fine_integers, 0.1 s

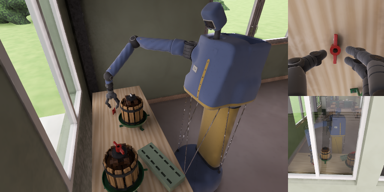R 752 -561 79, -2 0 -100, -94 35 2, 46, tips 0 -35 177, 15 33 178, -15 34 178. Base. Camera 890 893 1095, -27 -80 -54, -94 34 -4
75151,-56097,7896,17897,-25685,-185,4564,0,-3476,17661,1517,3320,17805,-1517,3357,17826,0,0,0

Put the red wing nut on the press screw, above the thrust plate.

75151,-56030,6288,17930,-25747,-98,4616,0,-3474,17667,1517,3328,17799,-1517,3387,17818,6,5,1
